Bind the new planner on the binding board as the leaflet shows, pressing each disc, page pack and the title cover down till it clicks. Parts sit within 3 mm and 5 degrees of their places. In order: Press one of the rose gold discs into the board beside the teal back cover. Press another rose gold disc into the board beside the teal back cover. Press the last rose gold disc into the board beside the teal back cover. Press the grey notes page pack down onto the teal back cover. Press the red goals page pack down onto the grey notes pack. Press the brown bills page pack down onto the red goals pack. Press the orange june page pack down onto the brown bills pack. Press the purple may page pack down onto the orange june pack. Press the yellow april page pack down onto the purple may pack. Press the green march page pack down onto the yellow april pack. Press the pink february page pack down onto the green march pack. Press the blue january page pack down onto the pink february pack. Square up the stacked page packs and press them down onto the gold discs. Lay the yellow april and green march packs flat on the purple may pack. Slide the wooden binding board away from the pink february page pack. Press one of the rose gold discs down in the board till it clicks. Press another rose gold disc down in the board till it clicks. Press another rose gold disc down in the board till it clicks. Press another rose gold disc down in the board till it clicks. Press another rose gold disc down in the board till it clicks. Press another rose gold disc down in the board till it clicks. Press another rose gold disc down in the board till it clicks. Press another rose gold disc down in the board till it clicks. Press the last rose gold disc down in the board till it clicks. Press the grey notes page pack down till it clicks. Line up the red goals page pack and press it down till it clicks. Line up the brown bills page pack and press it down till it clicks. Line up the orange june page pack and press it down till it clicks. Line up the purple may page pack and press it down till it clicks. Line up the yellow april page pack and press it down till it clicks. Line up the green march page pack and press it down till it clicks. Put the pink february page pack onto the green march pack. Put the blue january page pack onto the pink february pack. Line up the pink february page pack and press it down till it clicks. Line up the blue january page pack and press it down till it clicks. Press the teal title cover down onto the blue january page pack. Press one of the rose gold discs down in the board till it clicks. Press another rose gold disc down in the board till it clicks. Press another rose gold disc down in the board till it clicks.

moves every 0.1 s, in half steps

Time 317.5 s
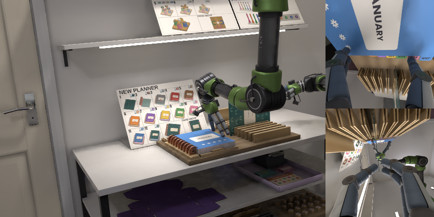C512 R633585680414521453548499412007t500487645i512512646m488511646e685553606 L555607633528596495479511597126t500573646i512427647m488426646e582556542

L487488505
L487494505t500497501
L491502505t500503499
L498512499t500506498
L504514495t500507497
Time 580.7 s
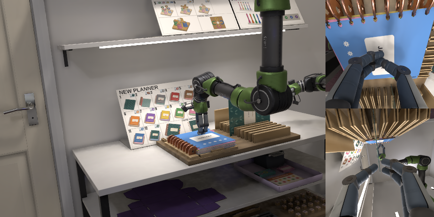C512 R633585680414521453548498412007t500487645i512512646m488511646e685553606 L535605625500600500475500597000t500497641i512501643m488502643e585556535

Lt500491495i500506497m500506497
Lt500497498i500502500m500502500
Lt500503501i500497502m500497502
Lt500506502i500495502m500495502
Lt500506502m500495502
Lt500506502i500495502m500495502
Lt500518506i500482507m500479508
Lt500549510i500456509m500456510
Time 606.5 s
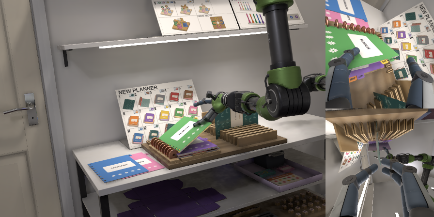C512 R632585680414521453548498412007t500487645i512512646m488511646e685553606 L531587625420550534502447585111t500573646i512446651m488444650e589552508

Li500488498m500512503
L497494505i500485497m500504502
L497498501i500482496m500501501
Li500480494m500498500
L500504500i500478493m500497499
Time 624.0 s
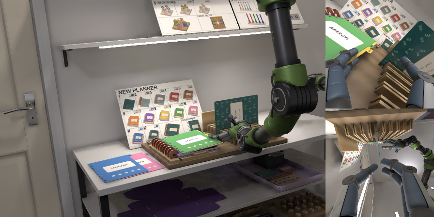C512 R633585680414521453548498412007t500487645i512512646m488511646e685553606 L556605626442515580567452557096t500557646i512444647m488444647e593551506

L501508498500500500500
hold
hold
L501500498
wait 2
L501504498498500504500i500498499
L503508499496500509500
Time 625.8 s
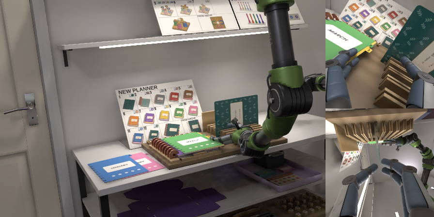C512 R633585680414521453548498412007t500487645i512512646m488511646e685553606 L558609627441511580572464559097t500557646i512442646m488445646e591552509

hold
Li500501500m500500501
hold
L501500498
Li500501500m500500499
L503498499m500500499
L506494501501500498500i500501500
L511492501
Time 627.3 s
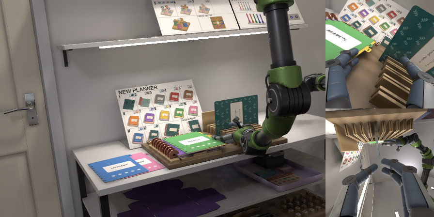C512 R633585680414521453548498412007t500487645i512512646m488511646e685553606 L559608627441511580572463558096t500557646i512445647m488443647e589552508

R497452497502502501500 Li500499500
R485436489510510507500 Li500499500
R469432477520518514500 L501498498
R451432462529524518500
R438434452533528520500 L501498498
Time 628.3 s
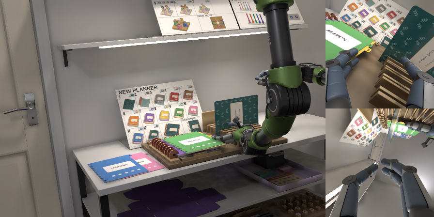C512 R608558664402516490516538409007t500487645i512512646m488511646e687555573 L559608627441511580572463559096t500557646i512444646m488444646e589552508

R395444432527532504500
R390454434521534497500
R384466436517534492500 Li500499500
R381480439513534486500 Lm500500501
R379492438508530484500
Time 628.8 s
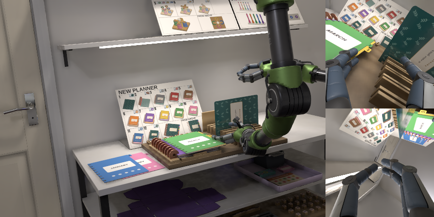C512 R583550651403521516497551414007t500487645i512512646m488511646e700553568 L559608627441511580572463558097t500557646i512443646m488443646e589552508

R379500438503528479500
R378508435497524479500
R380516430491522476500 Lm500502500
R384522427487520476500
R387526424481520474500
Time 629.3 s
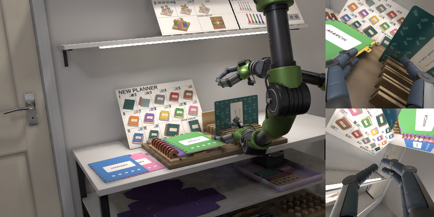C512 R557553638412537531490549413007t500487645i512512646m488511646e689556583 L559608627441511580572463559096t500557646i512443646m488444647e589552508

R392530424478518472500
R395536423474516470500
R400540425470512469500 Li500500501
R406548432469510468500
R411554439466508469500
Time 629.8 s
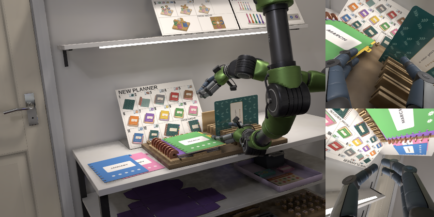C512 R535563622426561530489533406007t500487645i512512646m488511646e661553585 L559608627441511580572463559096t500557646i512443647m488444647e589552508

R417564451463508470500
R423574458462508472500 Li500501499
R430590466463508474500
R436602466465506480500
R446610464469506486500
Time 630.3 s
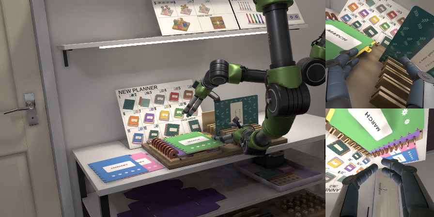C512 R519582614441579515487509401007t500487645i512512646m488511646e638544585 L559608627441511580572463559096t500557646i512445646m488444647e589552508

R457612460476506491500
R468602465485504495500 Li500499500m500499500
R476586476492502498500
R485566489
R495550496
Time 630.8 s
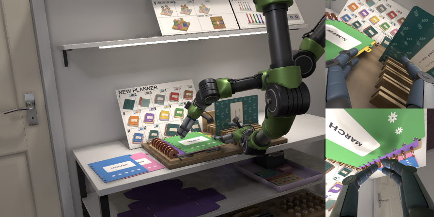C512 R512601608443582509485500401007t500487645i512512646m488511646e626535585 L559608627441511580572463559096t500557646i512444646m488444647e589552508

R503530499
Lm500501500
hold
hold
R502506501 Li500499500
R504516502
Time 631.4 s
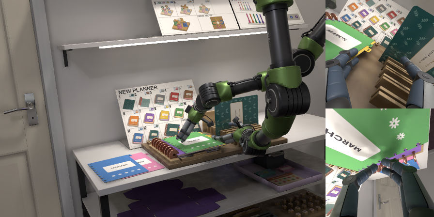C512 R512604608443582509485500401007t500487645i512512646m488511646e624534585 L559608627441511580572463558096t500557646i512444646m488444647e589552508

R504520502
R504520502
R502516501
R503512499
R503510499
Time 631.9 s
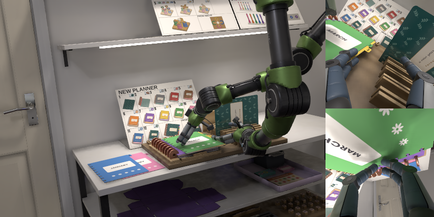C512 R512608608443582508485500401007t500487645i512511645m488511646e622533585 L559608627441511580572463558097t500557646i512443647m488444647e589552508

Li500501500
Ri500502502 L504498502
Ri500503503 L505496503
L511494505
L511492505
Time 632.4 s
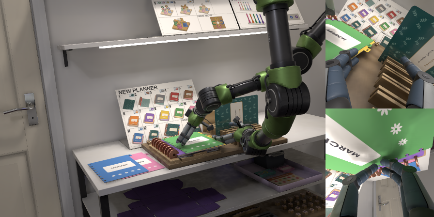C512 R512608608443582508485500401006t500487645i512510645m488511646e622532585 L560608628441511580572463558096t500557646i512444646m488444647e589552508

Ri500504503 L510494502
Ri500505503
Ri500505504 L503500499
Ri500506504
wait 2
Ri500507503
Ri500508503 L501500503
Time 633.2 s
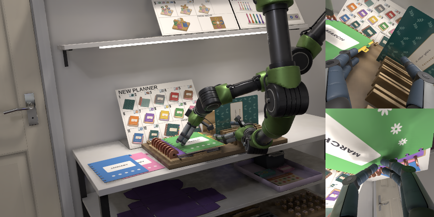C512 R512608608443582508485500401006t500487645i512510646m488511646e622532585 L561607628441511580572463558096t500557646i512444646m488444647e588552508

Ri500508504
Ri500508504 L501500503
Ri500508504
Ri500509504
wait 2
Ri500510504 L502496501
R504508502 L504490502
R504498502 L504478502
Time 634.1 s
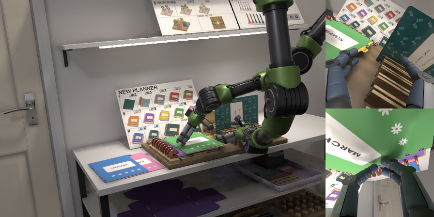C512 R512608608443582508485500401006t500487645i512511646m488511646e622532585 L561606628441511580572463559096t500557646i512444646m488444647e588552508

R504484502i500510504 L504468502
R501464498 L502458501
R502444496i500507502 L501454498
R510430498i500496498 L499456497
R522424506i500493497 L500464496
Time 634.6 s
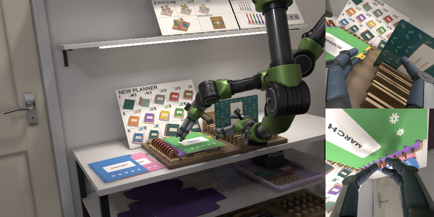C512 R512600608443582509485500401011t500487645i512519650m488511646e626535585 L561599628441512580572463559096t500557646i512444646m488444647e588550503

R531410519507498503500i500493497 L501476498
R540396534515496505500
R549386536524494509500i500498499
R558384536529494513500
R571394533536494519500
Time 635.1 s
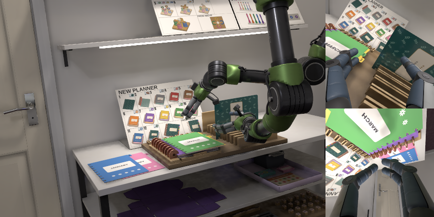C512 R520579614440578516488511401007t500487645i512513647m488511646e638544585 L561596628441511580572463559096t500557646i512444646m488444647e589549501

R577404533537492524500 L503498499
R584420538538492528500
R588430547537492530500
R594442559536490532500
R600448566533488533500
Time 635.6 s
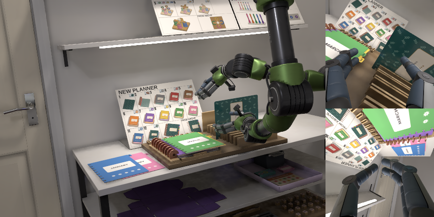C512 R537561624425559530489534407007t500487645i512512647m488511646e661553585 L561596628441511580572463558096t500557646i512444646m488444647e589549501

R605456573530486531500
R609462574528486530500 L501498498
R613470574524484529500 L495490496
R617474571519482526500 L485480489498498499500
R619480568512480526500 L469468466493490492500
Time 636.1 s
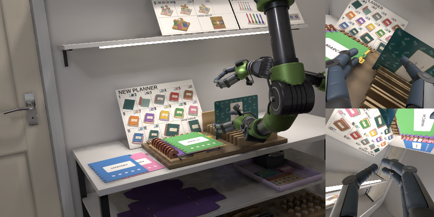C512 R560552639412536530490549414007t500487645i512512647m488511646e689556583 L560595628441511580572463559096t500557646i512444646m488444647e590549500

R621484567509478524500 L453464443485480484500
R623492563505476522500 L444466435480472477500
R625494560501474522500 L441472442477470474500
R623504559493470519500 L441482460475470473500
R622514560488468516500 L439492474476470471500
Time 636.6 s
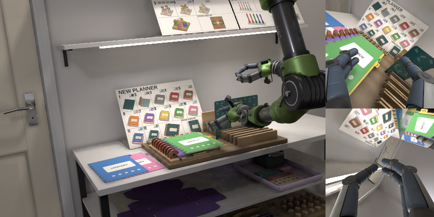C512 R586550652403519514498551414007t500487645i512512647m488511646e700553568 L549589617431532566555463575096t500557646i512444646m488444647e597543490

R618530563482466510500 L437498489478470472500
R614544563478468505500 L434502496478470472500
R609554565473468501500 L431504506477470474500
R604562566469468495500 L430504509478470472500
R601564564467468489500 L426504512478470472500
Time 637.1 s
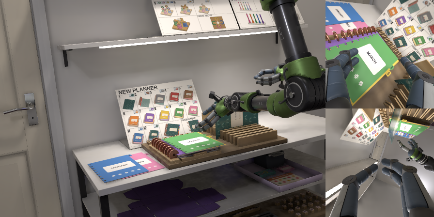C512 R610559666402515488517536408007t500487645i512512647m488511646e687555572 L535590616428556542529469590096t500557646i512444646m488444647e600547497

R595564561466470487500 L423502513479470473500
R587562555465472484500 L421502514480470471500
R578562551466472482500 L419502513481470469500
R564562543468470479500 L417500513480472467500
R551564532472472480500 L416498510481474465500
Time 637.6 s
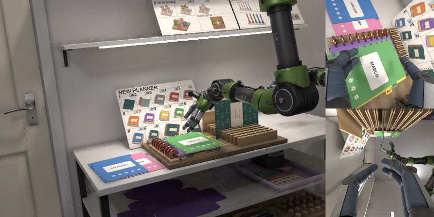C512 R629573677409519463539509409007t500487645i512512647m488511646e685555596 L518591618437575518503479598096t500557646i512444646m488444647e596553516

R531566519481480485500 L413498506484476464500
R516564508 L410498498486480463500
R504546500 L408502490488484459500
L405502483491486456500
L403508477497488454500
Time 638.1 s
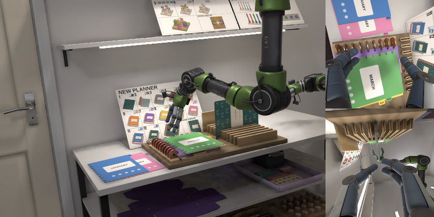C512 R633585680414521453548499412007t500487645i512512647m488511646e685553606 L500592618460591501484492598096t500557646i512444646m488444647e583556538

L401514470500490456500
R499498497 L401522466503492455500
L402530464505490456500
L409538469505490456500
L419544476504488458500
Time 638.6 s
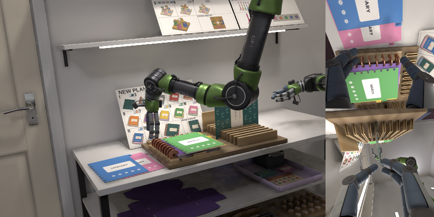C512 R633585680414521453547499412007t500487645i512512647m488511646e685553606 L479598612492600501475498597096t500557646i512444646m488444647e561552550

L445532486503492470500
L473516492
hold
hold
hold
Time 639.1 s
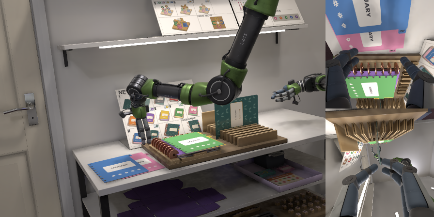C512 R632585679414521453547499412007t500487645i512512647m488511646e685553606 L472602610506600502472500596096t500557646i512444646m488444647e551548553

hold
hold
hold
R499500497
hold
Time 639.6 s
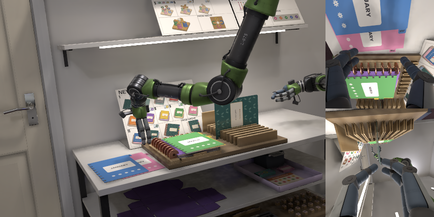C512 R632585679414521453547499412007t500487645i512512647m488511646e685553606 L472602610505600501472500596096t500557646i512444646m488444647e551548553

hold
hold
L505514498t500505500i500495500m500495500
L508530497500498500500t500513500i500487500m500487500
L512548497t500514499i500486500m500486500
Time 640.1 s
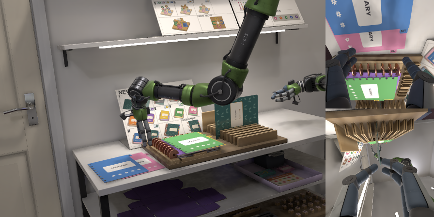C512 R632585679414521453547499412007t500487645i512512647m488511646e685553606 L473605610505600501471500596113t500566646i512436647m488436647e552548553

L513554495i500490500m500490500
L512552497500498500500t500504500
L510546498t500502500
L506540501
L506536501
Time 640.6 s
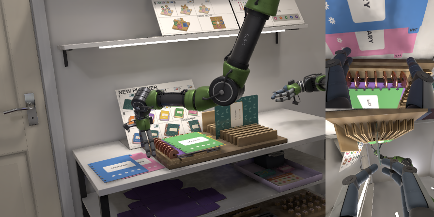C512 R632585679414521453547499412007t500487645i512512647m488511646e685553606 L475616610506600501470500595126t500572645i512429647m488429647e553549552

L508532502
L510524502
L510516502
L510510502
hold
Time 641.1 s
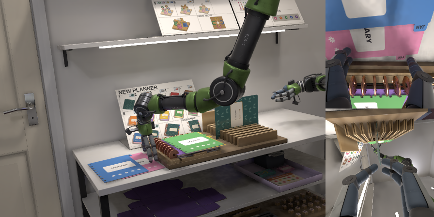C512 R632585679414521453547499412007t500487645i512512647m488511646e685553606 L477620611505600501470500595126t500572645i512429647m488429647e554549552

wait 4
L502496496
hold
hold
hold
L506500501499500502500
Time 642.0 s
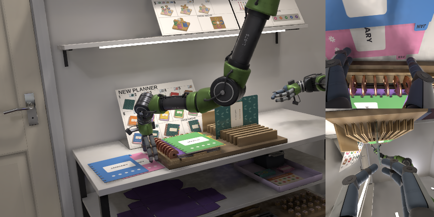C512 R632585679414521453547499412007t500487645i512512647m488511646e685553606 L477620610505600501470500595126t500572645i512429647m488429647e554549552

L510500502
L514500504
L515498505
L515498505
L517500506
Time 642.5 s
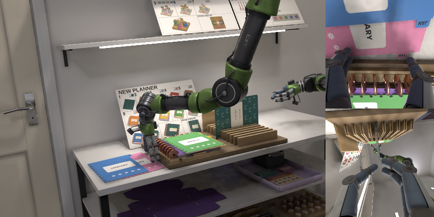C512 R632585679414521453547499412007t500487645i512512647m488511646e685553606 L478621611504600501469500595126t500572645i512429647m488429647e556550552

L519500507
L523500506
hold
hold
hold
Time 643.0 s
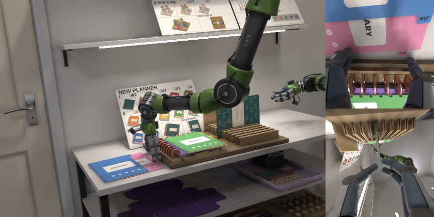C512 R632585679414521453547499412007t500487645i512512647m488511646e685553606 L480621612504600501469500595126t500572646i512429647m488429647e557550552

Lt500501500
hold
hold
hold
L514498502
L522498504500500500500
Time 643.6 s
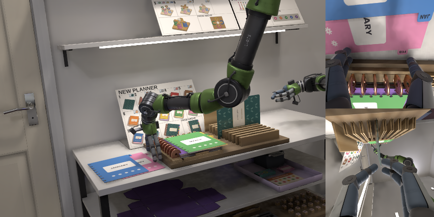C512 R632585679414521453547499412007t500487645i512512647m488511646e685553606 L481621612504600501469500595126t500573646i512429647m488429647e558550552

L528500506m500499500
L532500506
L536500508501500498500m500499499
L539500507
L537500506
